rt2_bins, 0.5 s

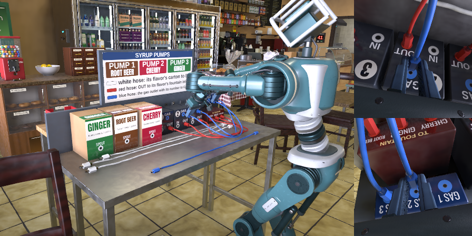R 675 -199 946, 55 1 -84, 0 100 0, 16. L 626 80 907, 57 -2 -82, 1 100 -2, 16. Base. Camera -480 1197 1326, 71 -65 -27, -68 -74 2

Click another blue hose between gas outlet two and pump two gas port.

0 142 127 129 127 129 129 254 143 129 128 128 128 128 254 128 128 128
